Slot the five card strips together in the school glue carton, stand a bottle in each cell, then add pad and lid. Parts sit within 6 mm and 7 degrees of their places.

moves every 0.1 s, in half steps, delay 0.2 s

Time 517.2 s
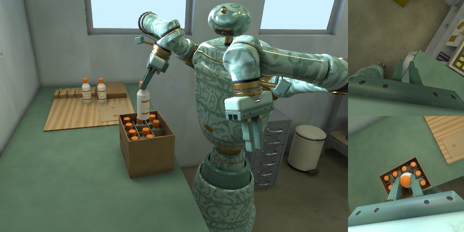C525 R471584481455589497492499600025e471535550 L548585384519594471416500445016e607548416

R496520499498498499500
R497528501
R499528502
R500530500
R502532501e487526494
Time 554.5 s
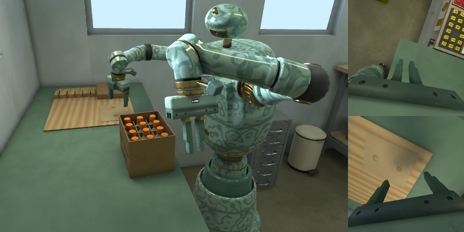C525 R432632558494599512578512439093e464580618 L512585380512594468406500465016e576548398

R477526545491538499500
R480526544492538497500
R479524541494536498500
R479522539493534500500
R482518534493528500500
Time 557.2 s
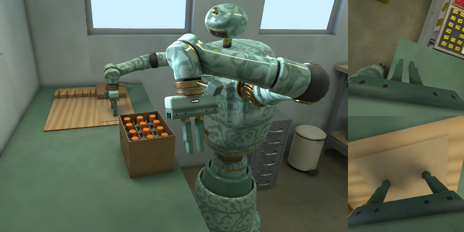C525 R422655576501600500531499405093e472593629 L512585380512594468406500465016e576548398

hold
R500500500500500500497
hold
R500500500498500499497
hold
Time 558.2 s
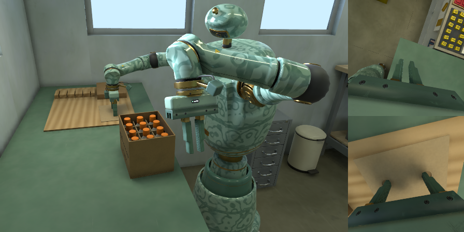C525 R422655577501600500531499405082e472593629 L512585380512594468406500465016e576548398

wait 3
R502492501
R502480501
R500464500
R502452497
R509442487
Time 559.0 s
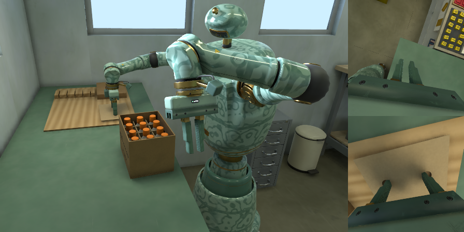C525 R422652577501600500531499405081e472593629 L512585380512594468406500465016e576548398

R517436471
R530438445
R541444424
R547448413
R547446413
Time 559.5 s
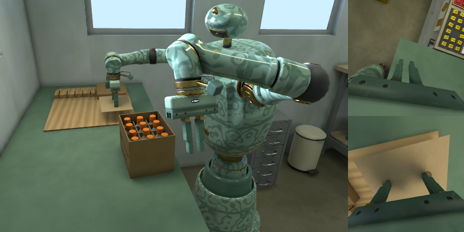C525 R427637568500600500531500405081e470587628 L512585380512594468406500465016e576548398

R548446412
R549446413
R549446413
R547444413
R548446412
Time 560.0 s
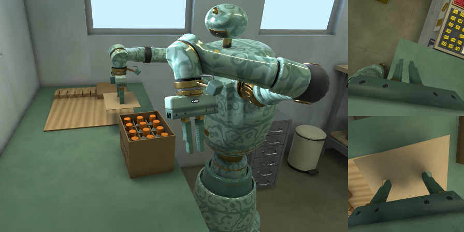C525 R439623546500600500531500405081e462583615 L512585380512594468406500465016e576548398

R549450413
R552460409
R552470405
R553482403499498502500
R554492402
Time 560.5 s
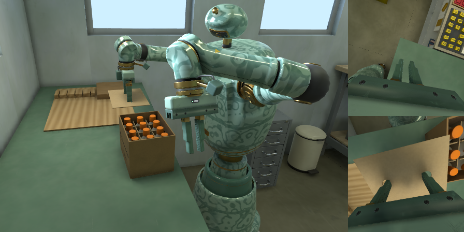C525 R452611522501600500531500405081e456576594 L512585380512594468406500465016e576548398

R553498403
R554500402
R554502402
R553502400
R552502402
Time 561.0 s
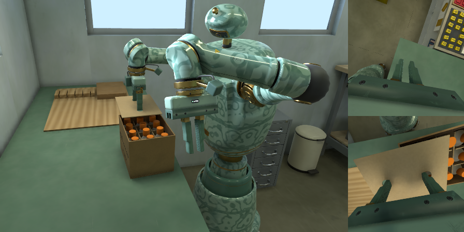C525 R466610496500600501532501405081e457574568 L512585380512594468406500465016e576548398

R550502408
R543500423
R534502439
R521508461
R510516478
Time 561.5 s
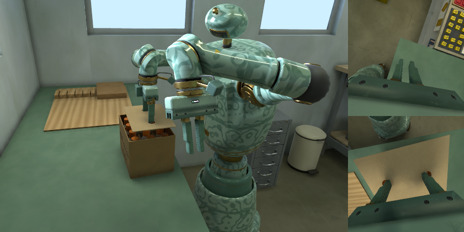C525 R479610472500600501532501405081e468572541 L512585380512594468406500465016e576548398

R502516489
R501514498e499502502
R502510501
hold
R500500500
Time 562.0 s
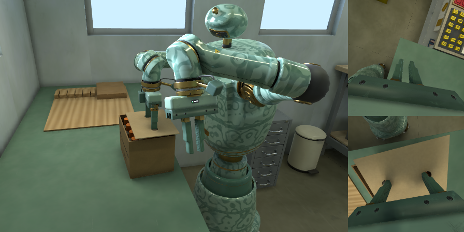C525 R480614469500600500532500405081e470573539 L512585380512594468406500465016e576548398

hold
hold
hold
R493502507
R485504514500498500500
R477506520
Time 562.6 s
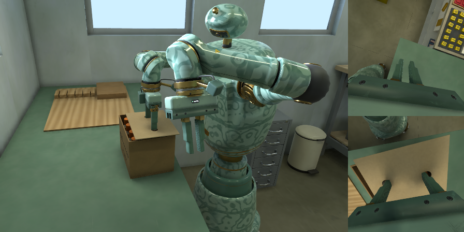C525 R480615469500600500532500405081e470573540 L512585380512594468406500465016e576548398

R474506524500498500500
R480508518
R488510511501498498500
R495512504
R499510502500500500500
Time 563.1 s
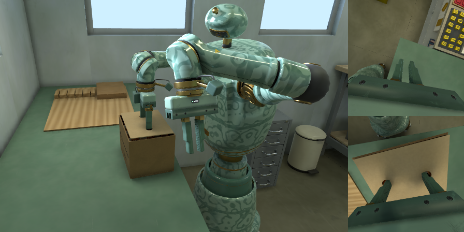C525 R475616473500600500534500406081e467574544 L512585380512594468406500465016e576548398

R501508503
R501506503
R500506500
hold
hold
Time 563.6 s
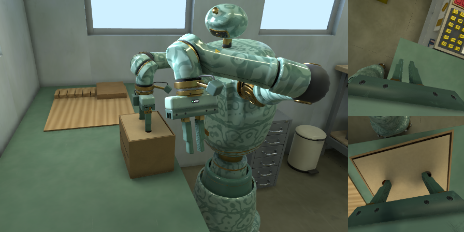C525 R474619474501600500534500406081e466576545 L512585380512594468406500465016e576548398

R502500501
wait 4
R502498501500500500513
hold
hold
hold
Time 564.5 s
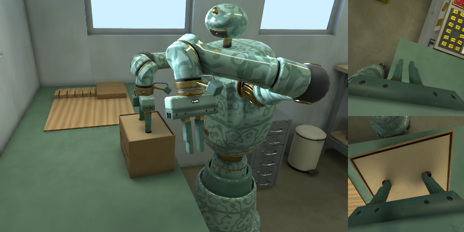C525 R474619474501600500534500406094e466576545 L512585380512594468406500465016e576548398

R500498500
R500492500
R502484501
R502474501
R502462501
R502446501
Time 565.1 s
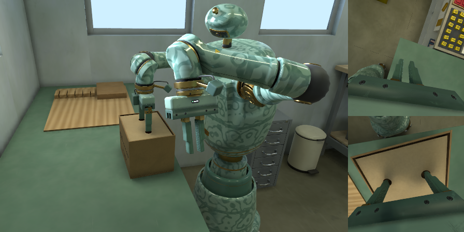C525 R475617474501600500534500406094e466575544 L512585380512594468406500465016e576548398

R502436501
R502438501
R502448501
R500464500
R500478500
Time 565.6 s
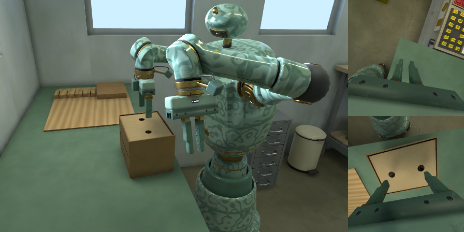C525 R475602474501600500534500406094e468564544 L512585380512594468406500465016e576548398

R502490501
R502496501
hold
hold
hold
hold
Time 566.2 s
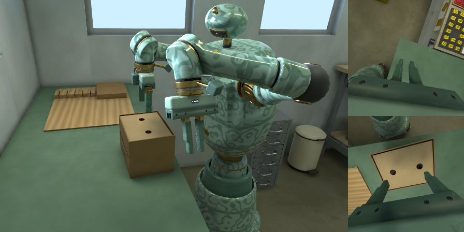C525 R474599474501600500534500406094e469562544 L512585380512594468406500465016e576548398

B501498497
B502493488
B503486474
B504479461
B506472449
B507466439
B508461431
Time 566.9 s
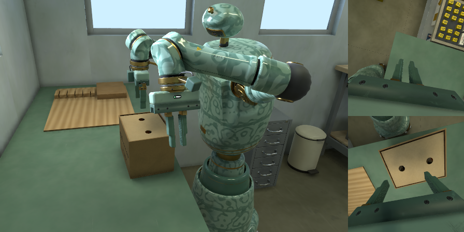C525 R468599485501600500527500404094e467562556 L499586389510594467404500471016e564548403

B508458426
B508456423
B508456423
B508457424
B507461430
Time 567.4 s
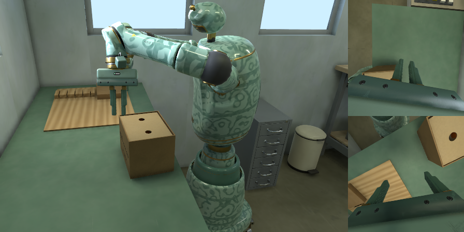C525 R449600532501600500503500400094e465562600 L455585431502594466400501496016e522548428

B506465438
B506471448
B505478460
B504485473
B502492487
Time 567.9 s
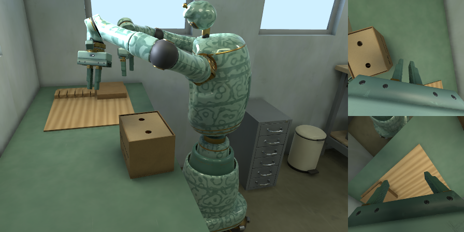C525 R443599580501600499479500402094e475562642 L425585481494594466402501520016e489548462

hold
hold
hold
hold
hold
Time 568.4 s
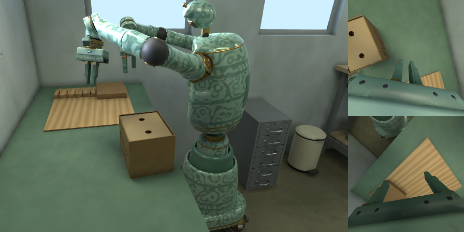C525 R443599590501600500474500403094e478562651 L420585492492594467403500525016e483548470

hold
hold
R500508500e501494503 L500508500e502498504
R499526502e500492507 L499526502e504500505
R499540502e498496511 L499540502e506506506
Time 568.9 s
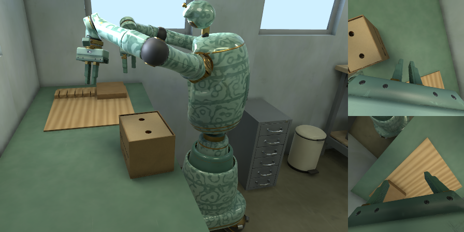C525 R443599590501600500474500403094e478562651 L420585492492594467403500525016e483548470

R499540502e496502509 L500540500e506512506
R502532501e497502508 L503532499e502526501
R503512499e502488504 Le499524497
R504498498e506482499 L506500499
hold
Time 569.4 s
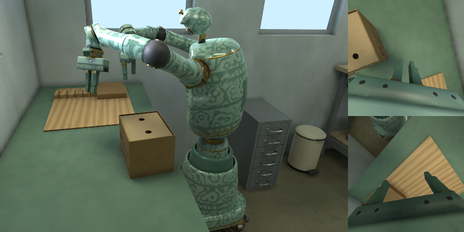C525 R442609590501600500474500403094e477561653 L420594492492594466403500525016e484551470

hold
hold
R497502508502496501497 L499502509498504499500
R493502517503490502493 L499504519497510498500e488506504
R486506532505482503500 L498508535494518494500e479506510
